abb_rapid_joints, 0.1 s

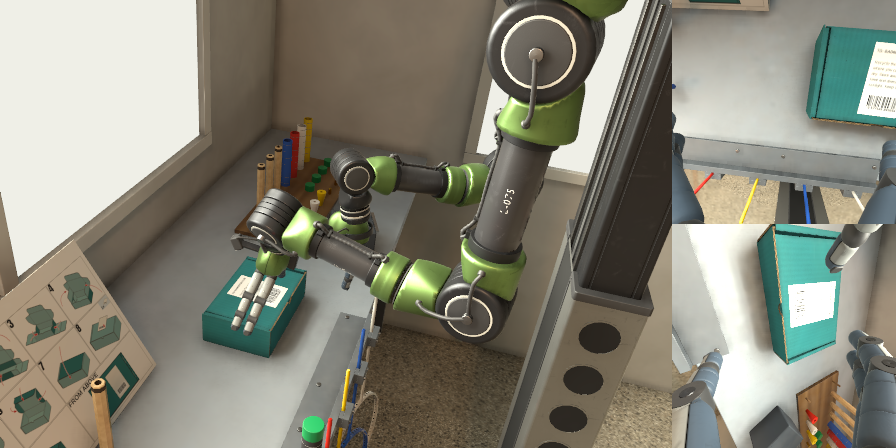R joints -29 -11 110 4 -109 31, 405 -77 166, 50 -3 -87, 87 -1 50, 126, tips 0 -75 145, 12 74 146, -12 74 147. L joints -10 -5 105 33 -85 98, 464 108 172, 17 9 -98, 0 -100 -9, 126, tips 0 103 127, 12 -102 128, -12 -101 130. Torso joints 808. Base. Camera 134 1006 920, 19 -84 -51, -96 -27 9
T_ROB_R: MoveAbsJ [-28.5,-10.5,110.3,4.4,-109.0,31.1], vmax, fine, tool0;
T_ROB_R: g_MoveTo 126.1;
T_ROB_R: Set_thumb [0.0,-75.1,145.4];
T_ROB_R: Set_index [11.5,73.8,146.3];
T_ROB_R: Set_middle [-11.5,74.2,146.8];
T_ROB_L: MoveAbsJ [-10.2,-4.8,105.2,32.9,-85.2,97.8], vmax, fine, tool0;
T_ROB_L: g_MoveTo 126.1;
T_ROB_L: Set_thumb [0.0,102.9,126.9];
T_ROB_L: Set_index [11.5,-102.5,128.4];
T_ROB_L: Set_middle [-11.5,-100.6,129.7];
Set_torso [808.0];
Set_base [0.0,0.0,0.0];

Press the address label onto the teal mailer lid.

Stop;
